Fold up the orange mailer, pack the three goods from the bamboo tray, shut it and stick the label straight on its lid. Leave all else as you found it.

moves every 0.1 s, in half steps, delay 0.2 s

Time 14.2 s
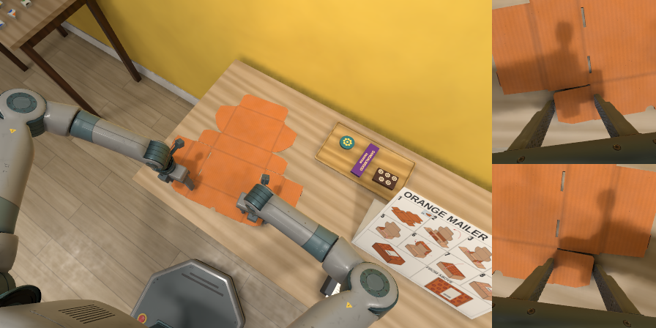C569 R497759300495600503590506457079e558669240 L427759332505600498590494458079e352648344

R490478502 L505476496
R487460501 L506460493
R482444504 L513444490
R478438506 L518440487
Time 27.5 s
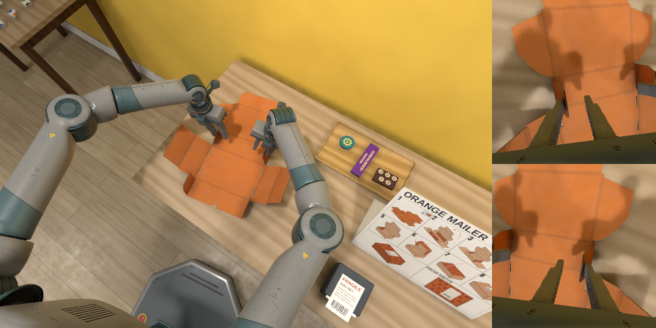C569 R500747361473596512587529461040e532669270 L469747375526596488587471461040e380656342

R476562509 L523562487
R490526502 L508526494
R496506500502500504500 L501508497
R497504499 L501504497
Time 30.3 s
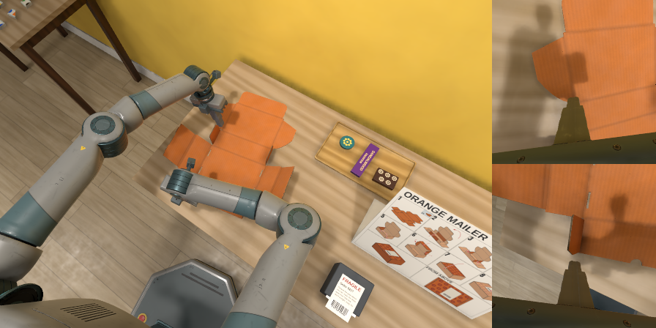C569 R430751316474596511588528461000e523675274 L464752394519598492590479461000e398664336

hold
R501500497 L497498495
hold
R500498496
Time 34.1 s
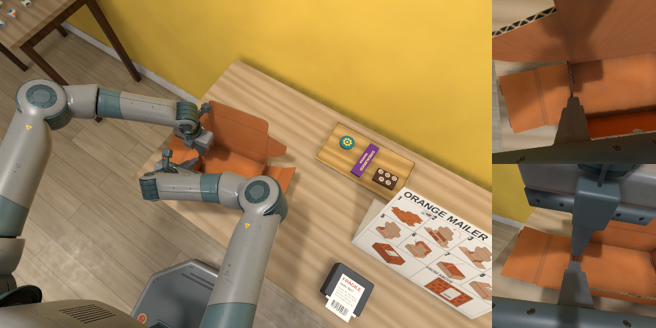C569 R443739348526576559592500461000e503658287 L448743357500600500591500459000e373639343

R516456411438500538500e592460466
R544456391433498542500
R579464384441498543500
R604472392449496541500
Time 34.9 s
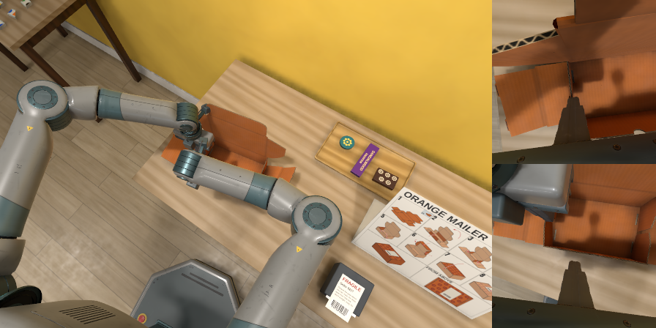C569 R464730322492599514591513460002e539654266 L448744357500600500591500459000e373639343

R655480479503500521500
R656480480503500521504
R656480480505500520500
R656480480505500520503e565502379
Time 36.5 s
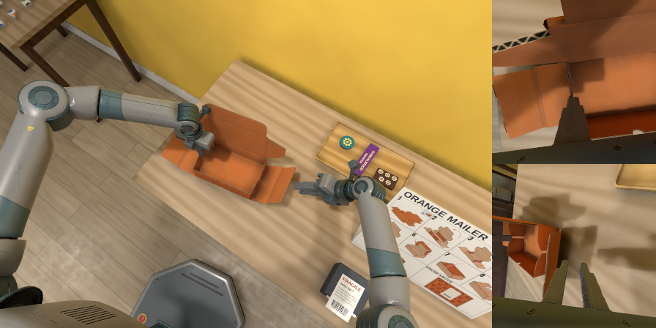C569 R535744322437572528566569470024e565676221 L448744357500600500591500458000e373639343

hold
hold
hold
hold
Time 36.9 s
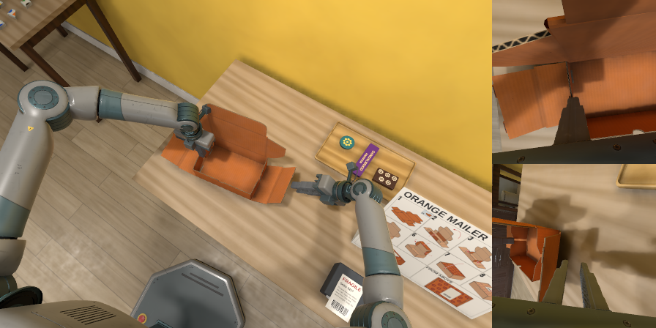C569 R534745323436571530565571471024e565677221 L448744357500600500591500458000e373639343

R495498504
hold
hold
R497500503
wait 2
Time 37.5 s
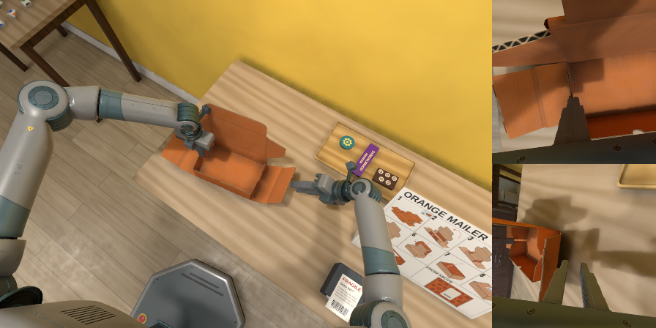C569 R534745323436571530565570471024e565677222 L448744357500600500591500458000e373639343

hold
R476508509503500505524e492508512
R452518520504500509536
R432518529506500513500
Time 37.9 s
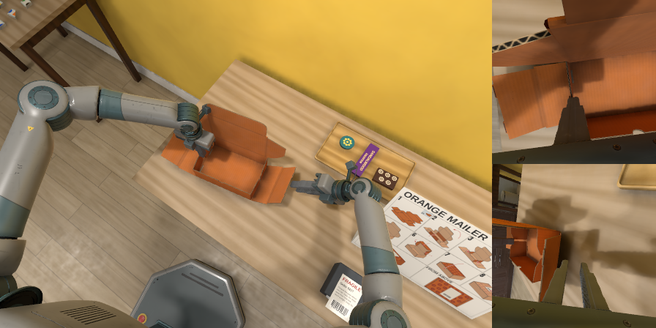C569 R533745324436571530564571471032e564677222 L448744357500600500591500458000e373639343

R426510534507500515507
R424498535508500516500
R422492536508500516500
R426480534507500515500
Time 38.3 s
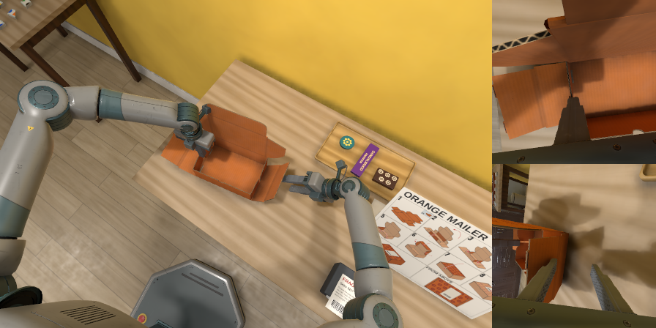C569 R521747329429563532557578474067e561682225 L448744357500600500591500458000e373639343

R428468531505500511500e488506521
R435458530e493492523
R438450529e496482524
R436458529e493486528
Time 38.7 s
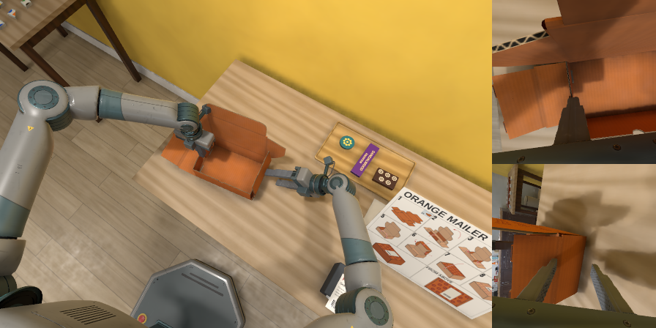C569 R511743334426558534553581476066e559684228 L448744357500600500591500458000e373639343

R434468528499500498500e489486534
R445486523492500482500e492464545
R457502518482500462500
R470512512476500447500
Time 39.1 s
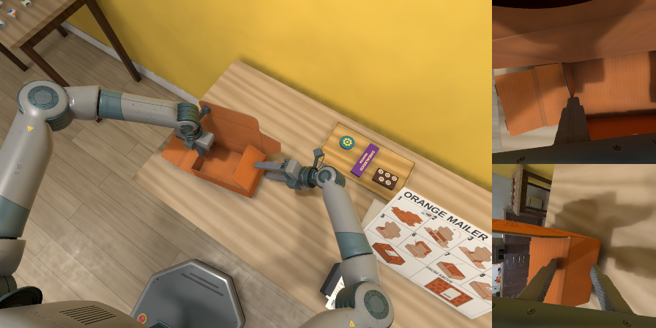C569 R501737338429562533556579474066e558680232 L449744357500600500591500458000e373639343

R480514509472500440497
R489516505471500437500
R491516504471498436497
R493518503471498436500e437420602
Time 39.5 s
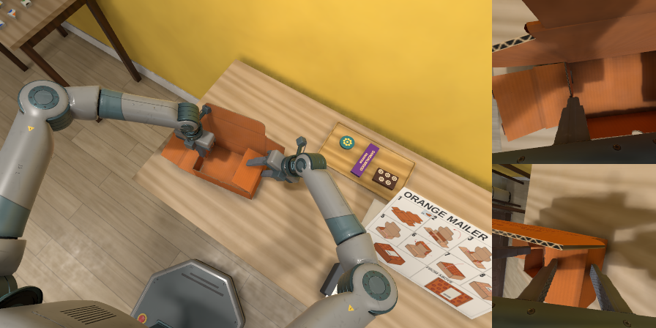C569 R498739340453586522578552464063e556666244 L448744357500600500591500458000e373639343

R495520503471498438497e423430606
R498518501473500437500
R501520502474500439495
R503526501480500452500
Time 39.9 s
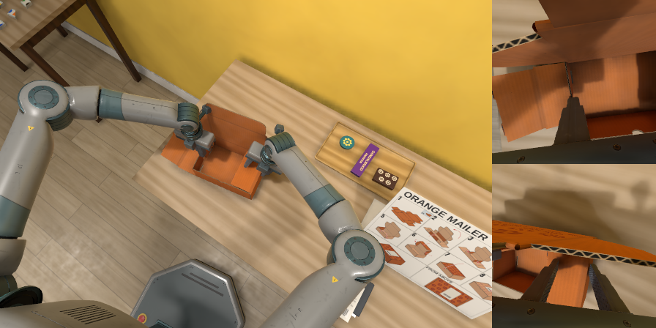C569 R498742340481598508589520459060e546654260 L448744357500600500591500458000e373639343

R503534501485500467500
R507540497490500478500
R516544492492500484488
R525534486495500489500
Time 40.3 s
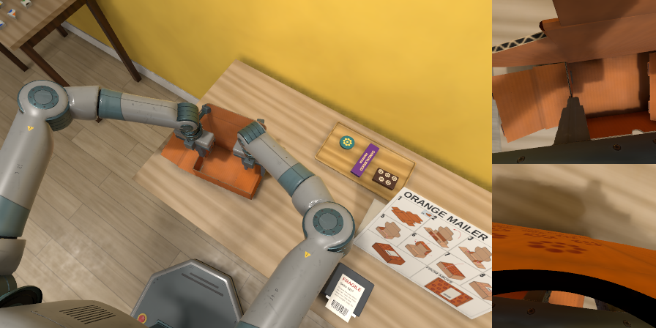C569 R498746340504600498591495458056e535651271 L448744357500600500591500458000e373639343

R528522485497500493460
R527510487498500496460
R515506491497498499490
R514508491497500497490
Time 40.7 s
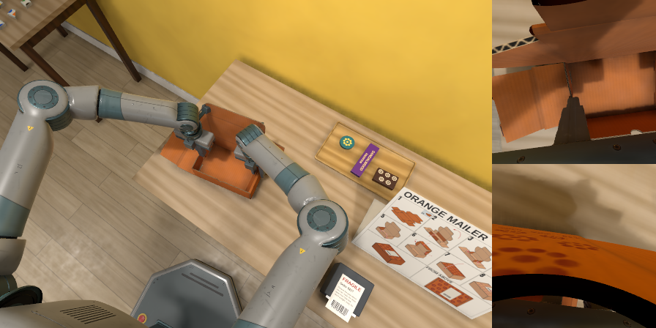C569 R502749338508600497591491458023e534653271 L448744357500600500591500459000e373639343

R512506492497500497490
R510504493500500504490
R508502494504500514500e522506481
R508502494503500512490
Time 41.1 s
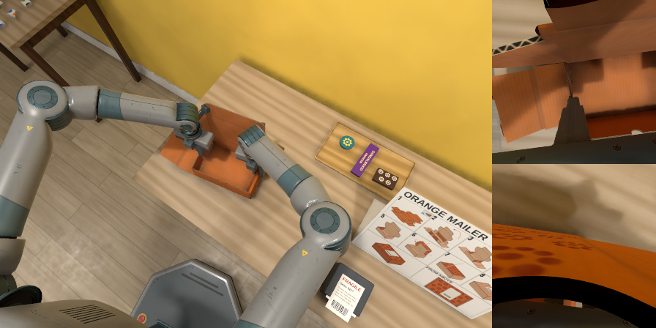C569 R502749338506600498591494458020e536653269 L448744357500600500591500459000e373639343

R508502494501500506491
R506502495500500500492
R506502495498500496493
R506502495498500496493
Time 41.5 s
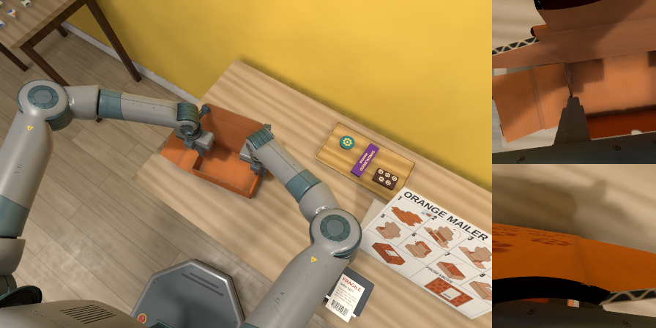C569 R502749338499600501591502458014e540653266 L448744357500600500591500458000e373639343

R506502495497500497493
hold
hold
hold
hold
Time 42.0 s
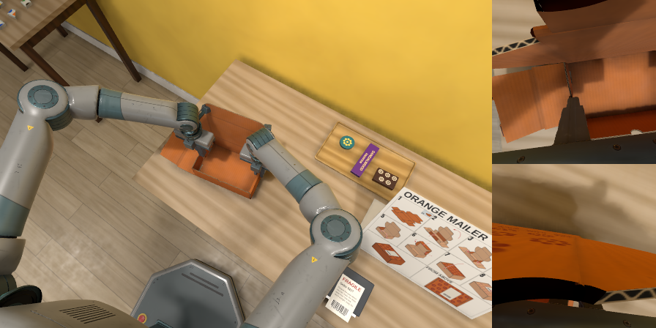C569 R502749338499600501591502458013e540653266 L448744357500600500591500458000e373639343

R506502495498500496517
hold
hold
hold
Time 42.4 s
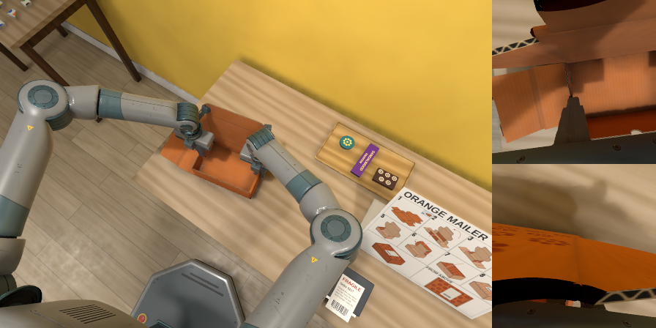C569 R503749338500600501591501458030e540653266 L448744357500600500591500458000e373639343

R500504500496500495500
R501514497491500485500
R503522497486500475500
R503520497489500476500
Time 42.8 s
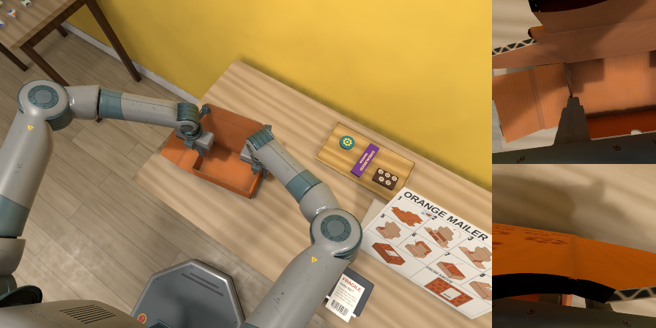C569 R503750338501600500591499458030e538653267 L448744357500600500591500458000e373639343

hold
hold
R502500499
hold
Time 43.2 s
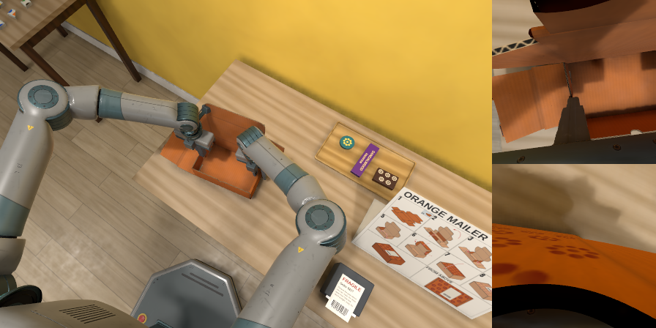C569 R503753337512599494590486459030e533654272 L448744357500600500591500458000e373639343

R500500500500500500470
hold
R504500498
hold
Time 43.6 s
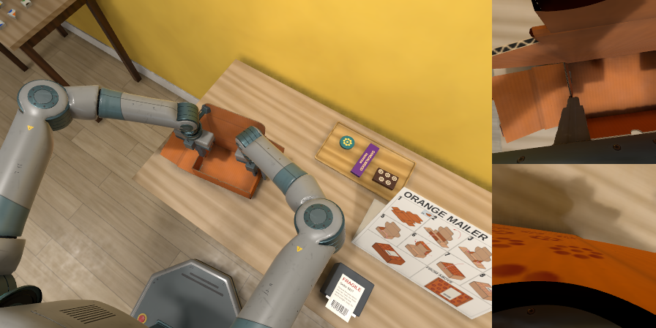C569 R503752337512599494590486459016e533654272 L448744357500600500591500458000e373639343

R499502498500500500500
R497500499505500511500
R497498499509500520500
R497498499508500516500
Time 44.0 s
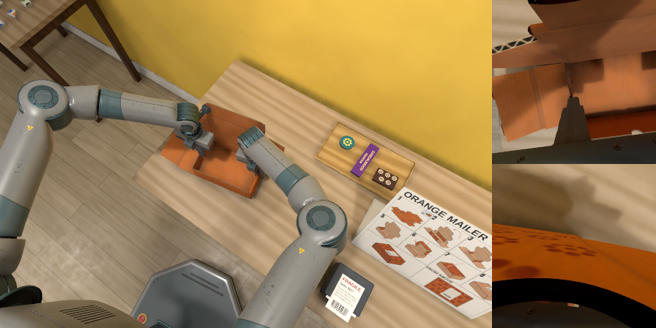C569 R503752338509599496590490459013e535654270 L448744357500600500591500458000e373639343

hold
hold
R500496500500500500500
R500496500
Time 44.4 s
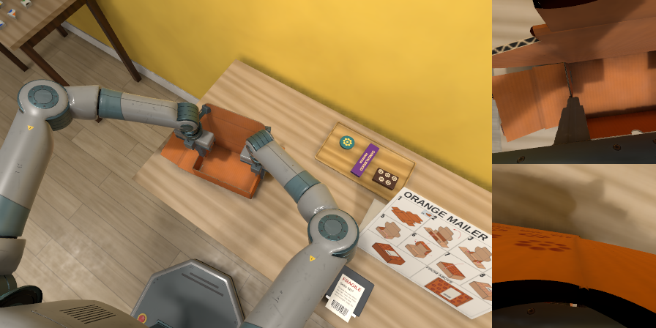C569 R503752338500600500591500458009e539655267 L448744357500600500591500458000e373639343

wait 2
L498494501
L497470499
L493442499506500493500
L496420491517500483500e455438499
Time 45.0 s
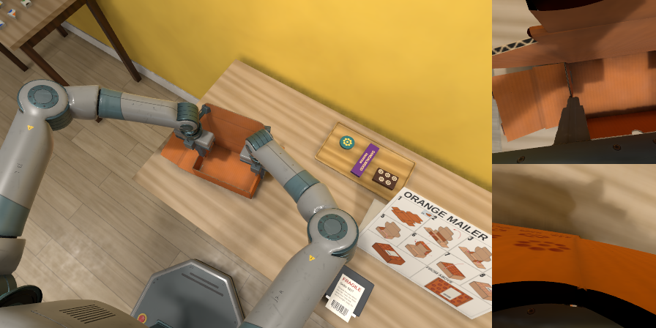C569 R503752338501600500591499458009e539655266 L448744357500600500591500458000e373638343

L523430463534500478500e478434495
L559452433548500475500
L590474408557500476500
L607482398562500476500
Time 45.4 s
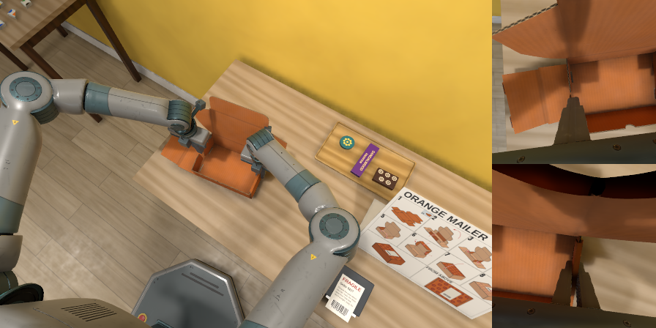C569 R503752338501600500591499458009e539655266 L449733355508599511591498458000e368628343

L613484397563498473500
L619484401559498475500e667530460
L628488410541500479500e664538450
L635496420523500487500e656532441
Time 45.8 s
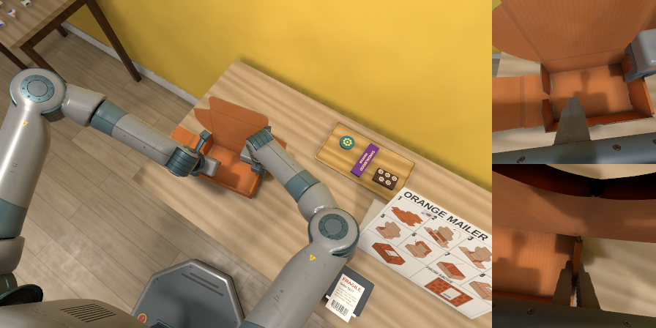C569 R503752338501600500591499458009e539655266 L468730338521586547591501458000e390628339

L640504431
L635510440
L601520456
L558528473e556536468
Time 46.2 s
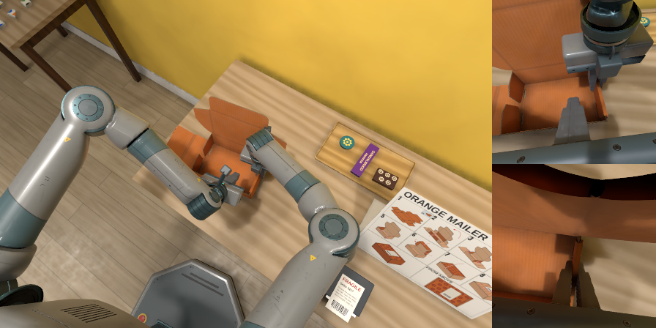C569 R503752338501600500591499458009e539655267 L488730327525579556591500459000e414633329

Re495498504 L517532490
L494530501
L486530504
L486532504
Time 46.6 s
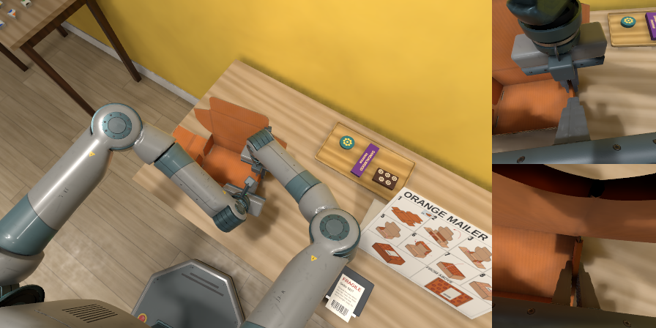C569 R503752338500600500591499458009e539655267 L498735323525579556591501459000e420638325

L492532502
L494530501
L494532501
hold
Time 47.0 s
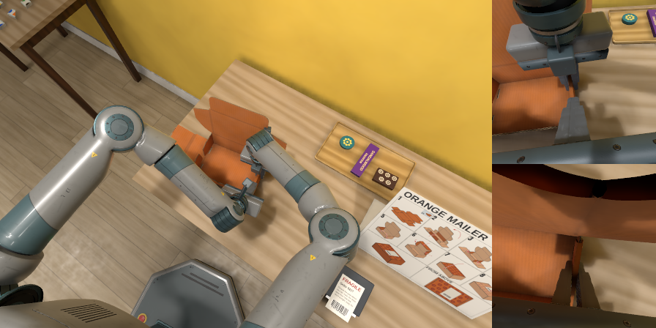C569 R503753338500600501591500458009e539655266 L497738323526579556591500458000e420640326

hold
hold
hold
R498494496500498500507
